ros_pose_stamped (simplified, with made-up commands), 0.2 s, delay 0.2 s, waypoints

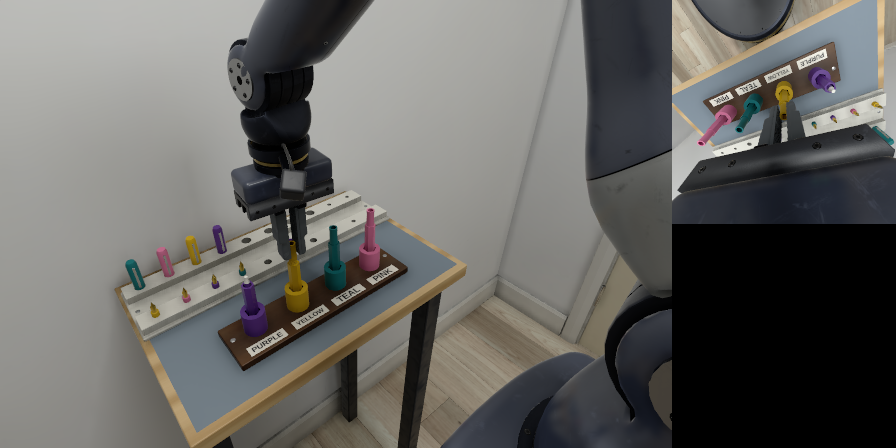R 462 48 102, -1 0 -100, 10 99 0, 11. Base. Camera 81 258 434, 66 -49 -57, -61 -79 -3
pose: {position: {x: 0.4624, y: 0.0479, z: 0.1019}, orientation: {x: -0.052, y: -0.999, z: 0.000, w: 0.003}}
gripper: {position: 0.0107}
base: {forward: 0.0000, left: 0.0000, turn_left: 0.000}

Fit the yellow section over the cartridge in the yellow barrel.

pose: {position: {x: 0.4620, y: 0.0488, z: 0.0981}, orientation: {x: -0.303, y: -0.953, z: 0.001, w: 0.001}}
gripper: {position: 0.0004}
base: {forward: 0.0003, left: 0.0007, turn_left: -0.001}
